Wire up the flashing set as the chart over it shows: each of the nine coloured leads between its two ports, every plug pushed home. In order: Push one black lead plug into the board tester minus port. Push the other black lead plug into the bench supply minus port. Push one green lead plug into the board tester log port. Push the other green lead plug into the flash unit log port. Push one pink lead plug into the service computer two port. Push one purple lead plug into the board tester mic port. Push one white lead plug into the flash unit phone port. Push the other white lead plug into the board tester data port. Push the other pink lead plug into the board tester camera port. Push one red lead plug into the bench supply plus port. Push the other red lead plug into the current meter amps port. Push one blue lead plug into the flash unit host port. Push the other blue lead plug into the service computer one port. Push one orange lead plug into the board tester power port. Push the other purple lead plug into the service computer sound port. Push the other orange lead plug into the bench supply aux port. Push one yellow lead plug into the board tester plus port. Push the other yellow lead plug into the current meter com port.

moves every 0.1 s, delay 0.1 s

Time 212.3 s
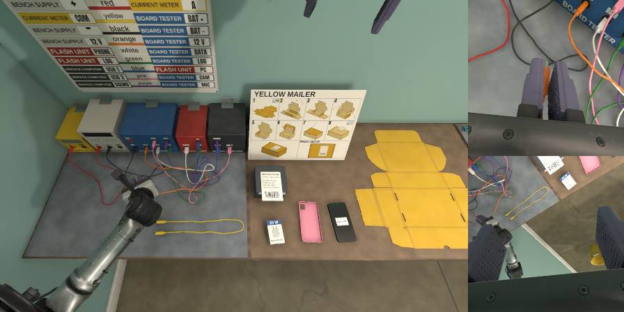C561 R546546339500600500590500457094e559517260 L416673323456554572586501551010e394649221

L458500535500517499500
L458502534500517500500
L459508534500517500500
L460515533500516500500
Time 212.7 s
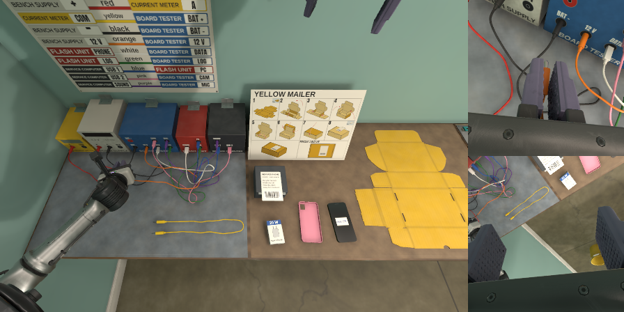C561 R546546339500600500590500457094e559517260 L396674340478554581597500526010e369631232

L462523531500514499500
L465527530499513499500
L475530528499511500500
L485529525500509500500
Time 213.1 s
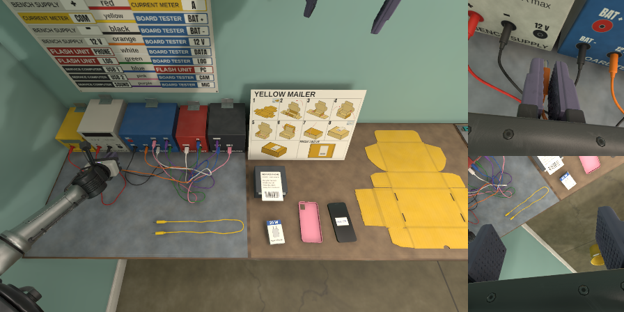C561 R546546339500600500590500457094e559517260 L383683352493555584600500508010e364624241

L495521520500505500500
L499510516
L500503510499501501500
hold
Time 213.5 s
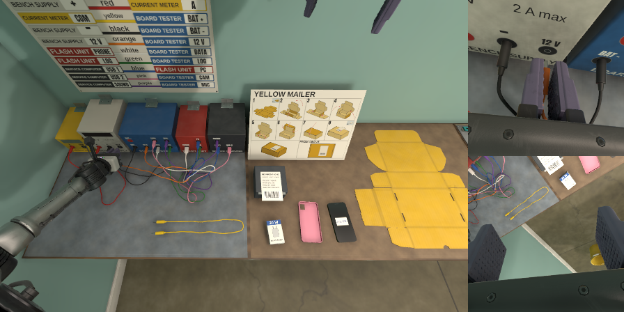C561 R546546339500600500590500457094e559517260 L381689360499554584600500502010e366625251

L500501499500500500500
hold
hold
hold
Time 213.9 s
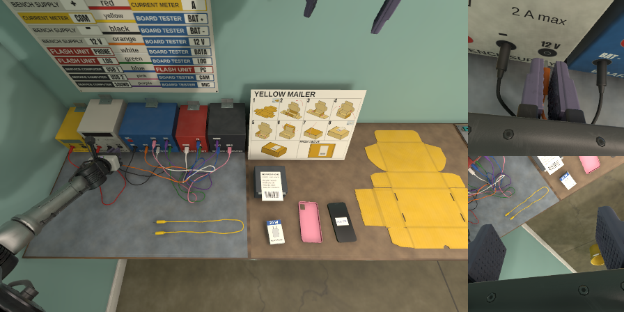C561 R546546339500600500590500457094e559517260 L381690361499554584600500501010e366625252

L500500503
L500500506499501500500
L500499508
L499498508
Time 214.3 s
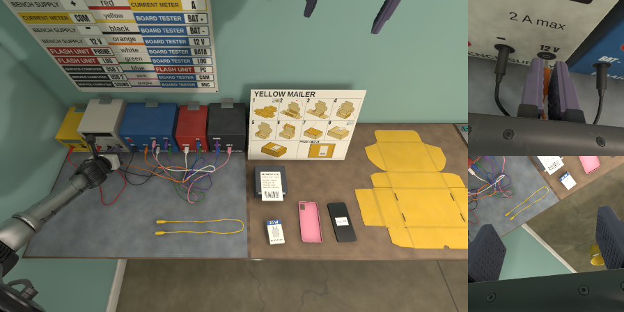C561 R546546339500600500590500457094e559517260 L381690362500555583600500501010e366624253

L500499508501500500500
L500497511503500500500
L500496513504500500500
L500495515504500500500
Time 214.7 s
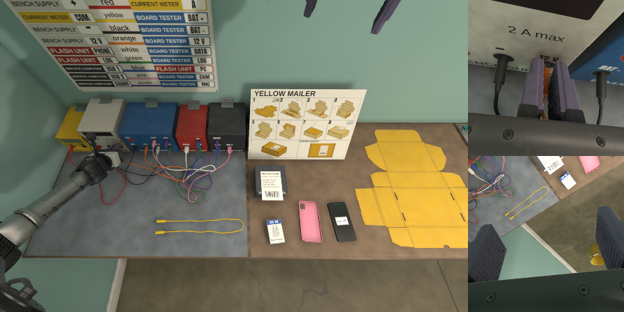C561 R546546339500600500590500457094e559517260 L381689364500554584600500501010e367624256

L500494514
hold
L500495507
L500497504
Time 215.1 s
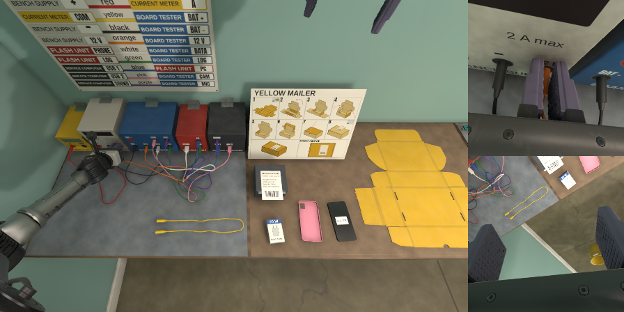C561 R546546339500600500590500457094e559517260 L381689366500553585600500501010e368625257

L500498501
L500499498
hold
L500500498
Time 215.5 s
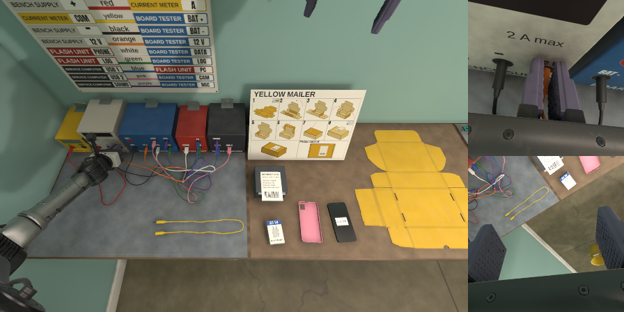C561 R546546339500600500590500457094e559517260 L381689365500552586600500501010e369626255

hold
hold
L500500498500500500512
hold
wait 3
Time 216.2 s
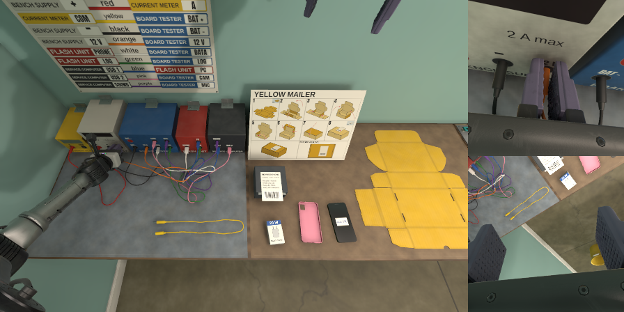C561 R546546339500600500590500457094e559517260 L381689365500551586600500501011e369627254

hold
hold
hold
L500497498
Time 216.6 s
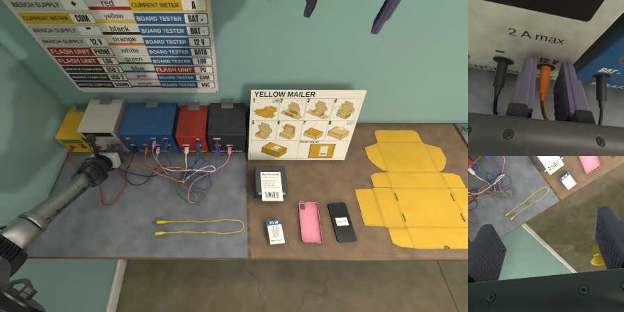C561 R546546339500600500590500457094e559517260 L381689365500551586600500501022e369627254

L500490493
L504482485500497500500e491495482
L511474476500492500500e492499472
L520472469500487500500e498505467
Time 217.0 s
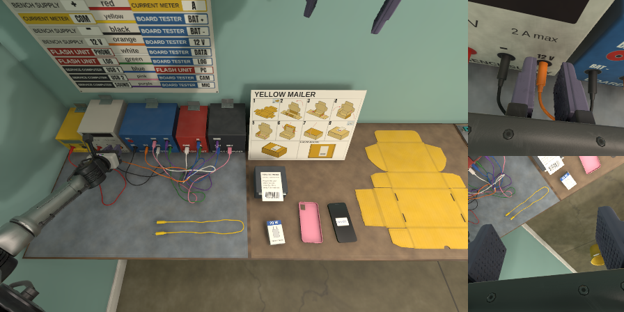C561 R546546339500600500590500457094e559517260 L383682359495552586600500506022e366625247

L524472467500484500500e507514467
L527478466500482500519
L528486464500481500500
L529493463500481500500
